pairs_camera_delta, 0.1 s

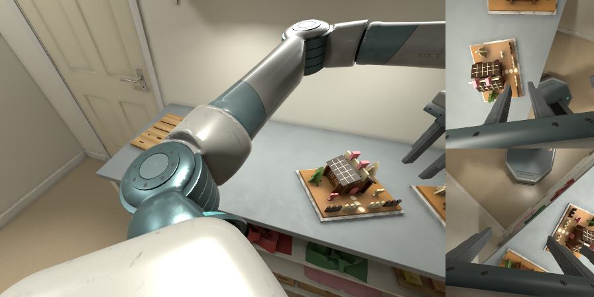R 518 157 268, 0 73 68, -36 -64 68, 128. L 473 43 440, 0 73 68, 10 68 -73, 38. Base. Head 69 43. Camera 600, 0 -73 -68

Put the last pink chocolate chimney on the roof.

done
